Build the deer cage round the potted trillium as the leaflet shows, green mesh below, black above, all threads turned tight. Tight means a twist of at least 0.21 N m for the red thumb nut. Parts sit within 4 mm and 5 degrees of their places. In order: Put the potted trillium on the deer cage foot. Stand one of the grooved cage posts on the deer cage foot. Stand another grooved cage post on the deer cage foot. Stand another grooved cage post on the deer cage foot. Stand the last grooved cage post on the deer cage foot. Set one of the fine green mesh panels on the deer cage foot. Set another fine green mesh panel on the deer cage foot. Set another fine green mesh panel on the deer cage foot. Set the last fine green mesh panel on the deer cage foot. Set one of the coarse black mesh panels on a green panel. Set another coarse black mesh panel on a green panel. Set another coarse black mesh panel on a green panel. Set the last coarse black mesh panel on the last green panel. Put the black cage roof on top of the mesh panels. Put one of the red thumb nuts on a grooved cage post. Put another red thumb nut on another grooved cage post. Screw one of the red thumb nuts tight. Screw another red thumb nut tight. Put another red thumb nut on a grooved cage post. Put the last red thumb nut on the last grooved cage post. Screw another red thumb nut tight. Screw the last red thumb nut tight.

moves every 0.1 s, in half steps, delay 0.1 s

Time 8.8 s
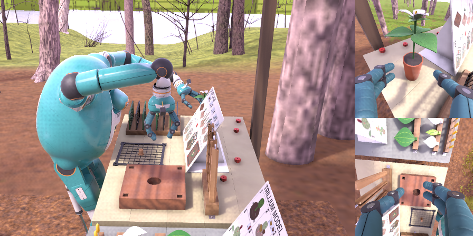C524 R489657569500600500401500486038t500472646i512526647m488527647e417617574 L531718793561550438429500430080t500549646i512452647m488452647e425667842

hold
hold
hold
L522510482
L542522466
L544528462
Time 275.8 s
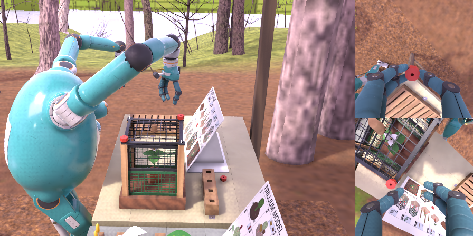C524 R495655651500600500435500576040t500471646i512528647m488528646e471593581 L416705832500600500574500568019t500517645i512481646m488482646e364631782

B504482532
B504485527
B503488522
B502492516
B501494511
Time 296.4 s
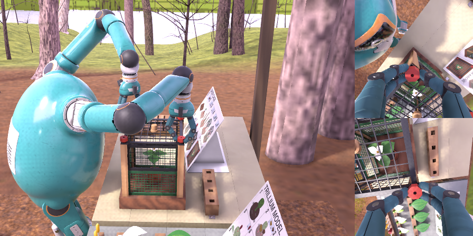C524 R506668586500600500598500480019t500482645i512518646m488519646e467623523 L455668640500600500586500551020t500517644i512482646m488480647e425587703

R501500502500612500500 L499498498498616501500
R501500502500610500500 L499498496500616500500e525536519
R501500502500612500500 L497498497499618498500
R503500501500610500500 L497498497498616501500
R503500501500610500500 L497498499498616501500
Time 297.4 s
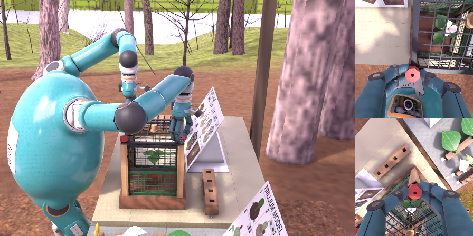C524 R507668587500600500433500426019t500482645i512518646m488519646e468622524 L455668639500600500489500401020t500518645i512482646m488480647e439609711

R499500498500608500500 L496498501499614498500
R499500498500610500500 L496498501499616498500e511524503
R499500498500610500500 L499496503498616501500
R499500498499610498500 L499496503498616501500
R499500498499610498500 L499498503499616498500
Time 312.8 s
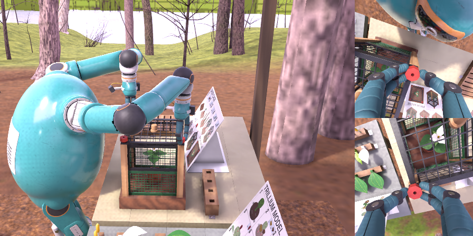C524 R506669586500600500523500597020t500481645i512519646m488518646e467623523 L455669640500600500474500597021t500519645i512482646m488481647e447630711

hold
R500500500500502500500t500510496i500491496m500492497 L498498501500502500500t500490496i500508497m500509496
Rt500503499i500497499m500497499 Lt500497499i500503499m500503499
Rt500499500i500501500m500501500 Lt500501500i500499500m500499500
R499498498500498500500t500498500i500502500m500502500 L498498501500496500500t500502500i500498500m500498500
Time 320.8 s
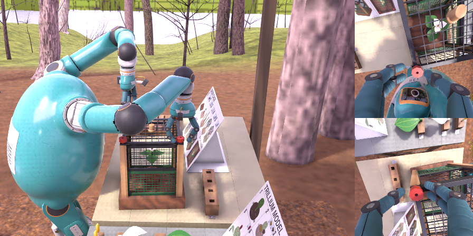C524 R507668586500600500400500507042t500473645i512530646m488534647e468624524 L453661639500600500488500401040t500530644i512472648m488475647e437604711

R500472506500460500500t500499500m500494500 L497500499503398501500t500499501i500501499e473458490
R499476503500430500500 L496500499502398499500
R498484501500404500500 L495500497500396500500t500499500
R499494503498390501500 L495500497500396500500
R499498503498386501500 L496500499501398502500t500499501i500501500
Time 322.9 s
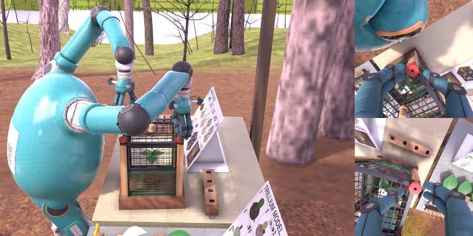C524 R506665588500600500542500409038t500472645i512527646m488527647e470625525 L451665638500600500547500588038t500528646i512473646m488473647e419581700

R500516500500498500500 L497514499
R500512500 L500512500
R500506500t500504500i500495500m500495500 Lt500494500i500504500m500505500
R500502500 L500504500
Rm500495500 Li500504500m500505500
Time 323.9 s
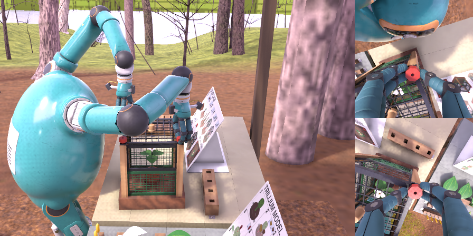C524 R506669588500600500545500411025t500479646i512520647m488521647e469625524 L450669637500600499535501594023t500519646i512479646m488480647e419581698

Rt500505500i500501500 Lt500485494i500509497m500510497
Rt500502499i500497499m500497499 Lt500475489i500516494m500517494
Rt500511495i500487496m500488496 Lt500471485i500521492m500522491
Rt500519491i500481494m500482494 Li500521492
R500500500500510500500 L500500500502512499500m500522491
R501500502500546500500 L500500500500546500500i500521491
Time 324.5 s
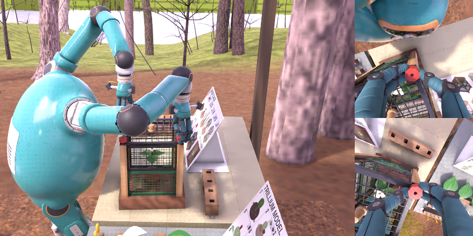C524 R506669588500600500544500410019t500483645i512518646m488520646e469625524 L450669638500600500536500593018t500516645i512481646m488482646e419581698

R503500501500580500500t500519491i500484494m500484494 L501500497500580500500
R503500501500602500500 L501500497499602498500
R503498501499596498500 L499500498499596498500
R501498502499556498500t500522490i500482493m500481493 L499500498500556500500
R501500502502518499500t500524488i500479492m500479492
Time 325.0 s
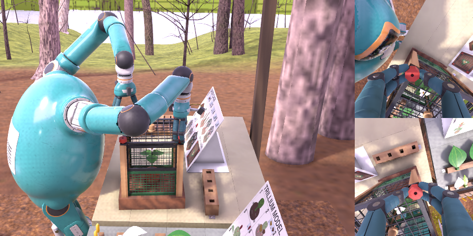C524 R506669588500600499472499404018t500483645i512518646m488520646e470625525 L451669638500600500589500545018t500517645i512482646m488482646e426588704

Rt500525487i500478491m500478491 Li500518493
hold
Rt500517493i500485495m500485495 L500500494497504499500t500481492i500512496m500515495
Rt500504499i500496499m500496499 Lt500495498i500503499m500504499
Rt500499500i500501500m500501500 Lt500501500i500499500m500499500
Rt500498500i500502500m500502500 Lt500502500i500498500m500497500
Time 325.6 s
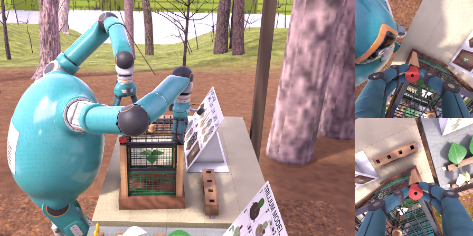C524 R506669588500600500469500405019t500483645i512518647m488520646e470625524 L451669638500600501590500543019t500518645i512482646m488481646e427589704

Rt500497500i500503500m500503500 Lt500502500i500497500m500496500
R498500501t500494500i500505500m500504500 Lt500505500i500494500m500494500
Rt500493500i500506500m500505500 Lt500507499i500492500m500494500
Ri500506500 Lt500507499i500495500m500497500
Rm500500499 Lt500506500i500498501
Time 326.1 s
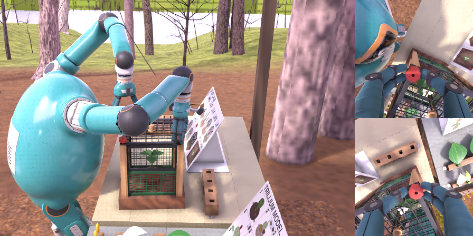C524 R506669589500600500469500405031t500477645i512524647m488526647e470625524 L451669638500600501591500542031t500524646i512476646m488475647e427589704

Ri500501500m500499500
R502500499500504500500i500499500 L502498499500502500500
R502498499500514500500t500499500m500499500 L500496500500506500500t500499500
R500496500500520500500 L500496500500510500500t500498500
Lt500497500
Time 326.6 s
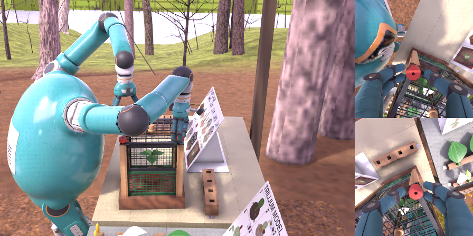C524 R506669588500600500464500407035t500474645i512526647m488526647e470625524 L451669637500600500592500540038t500529645i512474647m488474647e427589704

hold
hold
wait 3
R500502500 L500502500
hold
hold
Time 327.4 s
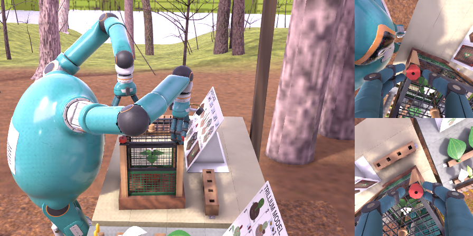C524 R506669589500600500459500409035t500473645i512526647m488526646e470625525 L451669637500600500593500537035t500526645i512474647m488474647e427589704

hold
R499500498500480500500 L501498502
R499500498500462500500t500503500i500495500m500496500 L500498506500498500500t500496500i500505500m500504500
R500500500500472500500t500504500 Lt500495500i500506500m500505500
Ri500495500m500496500 L501500502m500505500
R500500500500498500500t500504500i500494499m500496500 Lt500495500i500506500m500505500
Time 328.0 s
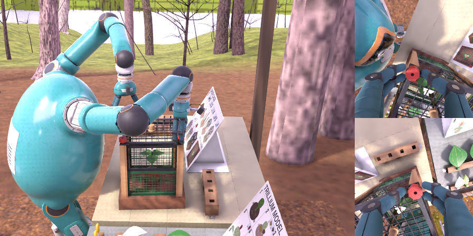C524 R506669588501600500477500403030t500476645i512523647m488523646e470625524 L451668638500600500592500538030t500524645i512478647m488477647e427589705

Rt500504500i500495500m500499500 Lt500495500i500506500m500501500
Rt500504500i500495500m500501500 Lt500495500i500501500
Rt500504500i500501500m500501500 Lt500499500i500502499m500502500
Rt500504500i500501499 Lt500490496i500510496m500510497
Rt500504499i500493498m500495499 L500500500t500480490i500519492m500519493
Rt500513494i500484495m500487496 Lt500477488i500521491m500520492
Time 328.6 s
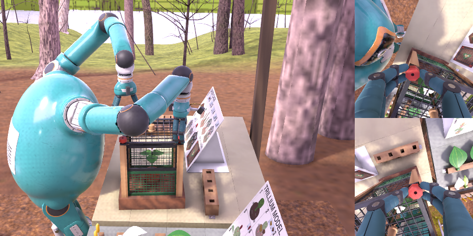C524 R506669588501600500477500403023t500482645i512521647m488523647e470625524 L451668638500600500593500538021t500518645i512482647m488480647e427589705

R500500500500506500500t500515493i500483494m500485495 L500498500500508500500t500482492i500516494m500515495
R502500499500536500500t500516492i500484494 L499498498498548501500
R502498499500570500500t500517492i500484494m500486495 L499498498498592501500m500515495
R502498499500584500500t500520490i500482493m500484494 L499498498499610498500e528538514
R502498499500580500500t500522489i500480492m500482493 L499498496499606498500t500481491i500517494m500516494
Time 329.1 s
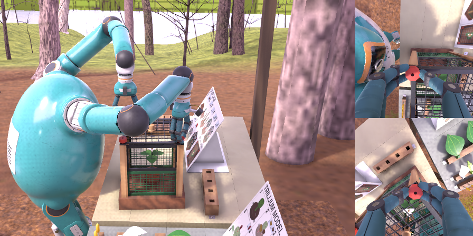C524 R506669588500600500445500417019t500483644i512518646m488520646e470625524 L451668638500600500600500492019t500517645i512483646m488481646e430594707

R500498500500552500500t500524488i500478491m500480492 L499498498500566500500t500479490i500519493m500518493
L500498500498522501500i500518493m500517493
Lt500482492i500516494m500515494
Lt500483492
Lm500515495
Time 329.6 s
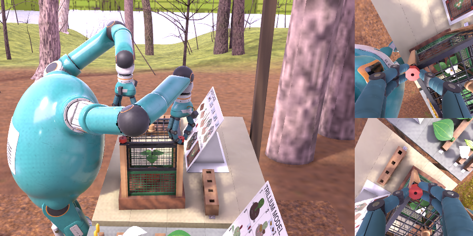C524 R506669588500600500423500436018t500483644i512517646m488520646e470625524 L451668637500600500588500453019t500518645i512483646m488481646e434599709

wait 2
L499496498
hold
Lt500481492i500517494m500516494
Lt500478490i500519493m500518493
Lt500476488i500521491m500520492
R500498500500512500500 L498498501500520500500t500475487i500522490m500521491
R500500500500532500500 L497498499500554500500e508512499
R500500500499534498500 L497498497499576498500t500477489i500520492m500519492
R500500500502518499500 L497498499497582499500t500481491i500516494m500515494
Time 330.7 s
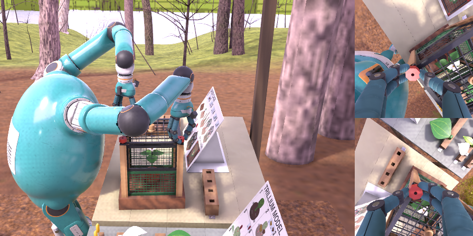C524 R507669588500600500417500445018t500483644i512517646m488520646e470625524 L451668637500600500578500437018t500517645i512483646m488482646e435600709

R501500502 L497498499498584501500t500478490i500518493m500517493
R501500502500504500500 L497498499500584500500t500476488i500520492m500519492
L497498499499566498500t500475487i500521491m500520491
L497498499500530500500
hold
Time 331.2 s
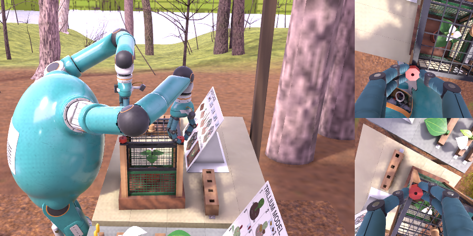C524 R507669588500600500413500451018t500483644i512517646m488520646e470625524 L451669637500600500516500401018t500517645i512483646m488482646e439608710

hold
hold
L496498499497536499500
L496498499497570499500
L496498501498582501500e509522503
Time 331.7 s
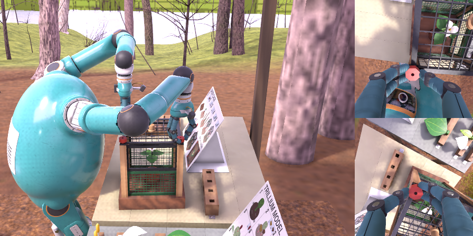C524 R507669588500600500413500451018t500483644i512517646m488520646e470625524 L450669637501600500502500400018t500517645i512483646m488482646e440609710

L496498499498586501500
L494498500500586500500
L496498501500578500500
L496498501498548501500
L496498501498520501500
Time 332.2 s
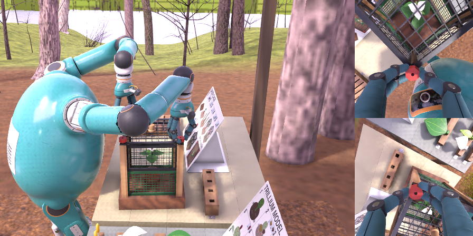C524 R507669588500600500413500451018t500483644i512517646m488520646e470625524 L450669637500600500432501427018t500517645i512483646m488482646e443616711

hold
hold
L496498501500546500500
L496498501500584500500
L496498501500562500500
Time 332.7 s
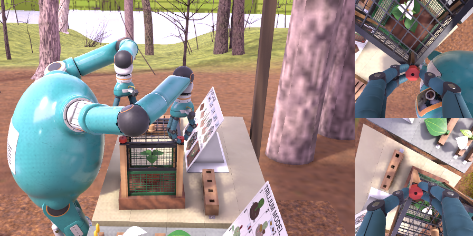C524 R507669588500600500413500451018t500483644i512517646m488520646e470625524 L450669637501600500418500443018t500517645i512483646m488482646e444618711

hold
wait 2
R501498502t500513495i500489497m500489497 L496496499t500487494i500512496m500511496
Rt500499500i500499500m500499500 Lt500501500i500501500m500501500
R501496502t500498500i500501500m500501500 L496494499t500502500i500499500m500499500
Rt500497500i500502500m500502500 L498494501498504501500t500503500i500498500m500498500
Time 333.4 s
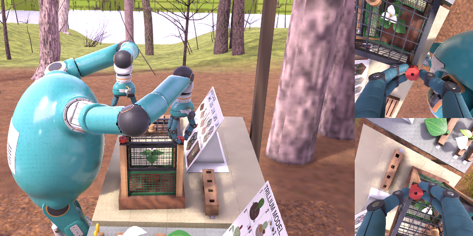C524 R507669588500600500413500451019t500483644i512518647m488520646e470625524 L450669637501600500406501465020t500518645i512482647m488481646e444621711

R499496503t500497500i500503500m500503500 Lt500503500i500498499m500497499
Rt500492500i500509499m500506499 L498496501t500508500i500493499m500493499
R499496503i500510499m500507499 Li500492499m500492499
R498494501t500493501i500509499m500504500 L500494500t500506500i500494500m500494500
R500476500i500503500m500501501 L500476500i500498500m500499500
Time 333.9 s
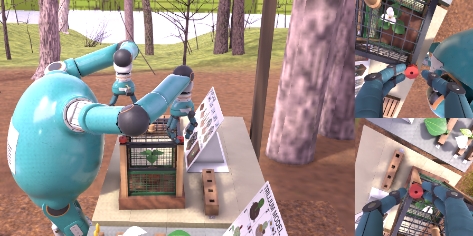C524 R507668588500600500412500452034t500475645i512526646m488527646e470625525 L449667637500600499406500467035t500526645i512474646m488473646e444621711

R501456497t500494501i500504501m500503501 L499458503t500506501i500496501m500497501
R503450491t500487500i500510500m500511500e501492504 L497450509t500513501i500488500m500489501
R510452480i500510500 L490452522
R524452456 L477450545e467456540
R534454436 L468454563e452448560
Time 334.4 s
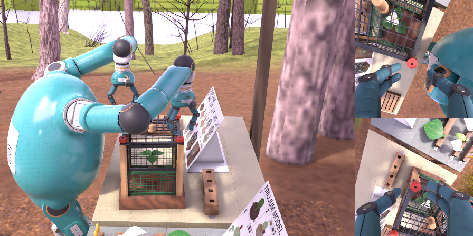C524 R508657586500600500412501452057t500462645i512537646m488536647e471624525 L448657640500600499406500467057t500538646i512464647m488464647e442615712

R531466439 L469468561e459468556
R522484453 L475484546
R512496473 L487494525
L498500507503500501500
hold
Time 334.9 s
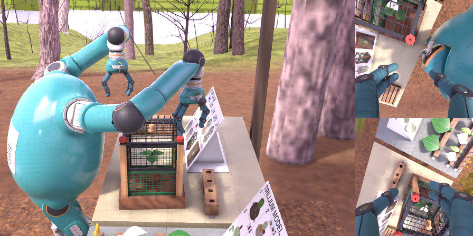C524 R514650572500600500413500452063t500459645i512540646m488540646e467622523 L442649653501600499406500467064t500541646i512460646m488460647e433609725

L500500500
hold
hold
hold
hold
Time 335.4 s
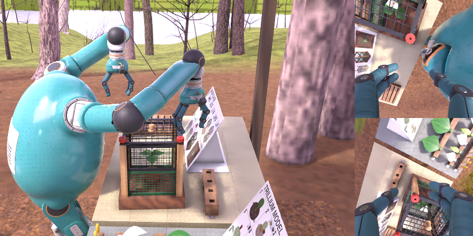C524 R514650572500600500413500452063t500459645i512540646m488540646e467622523 L442650653500600500406500467064t500541646i512460646m488460647e433609725

hold
hold
hold
hold
hold
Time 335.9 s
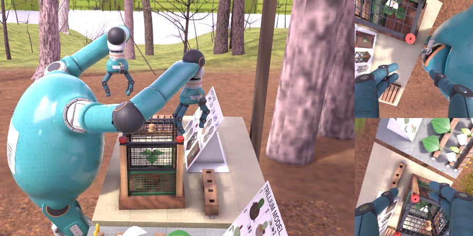C524 R514650572500600500413500452063t500459645i512540646m488540646e467622523 L442650653500600500406500467064t500541646i512460646m488460647e433609725

hold
hold
hold
hold
hold
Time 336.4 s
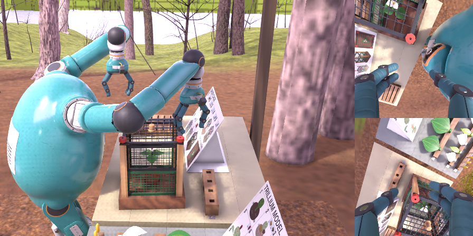C524 R514650572500600500413500452063t500459645i512540646m488540646e467622523 L442650653500600500406500467064t500541646i512460646m488460647e433609725

done
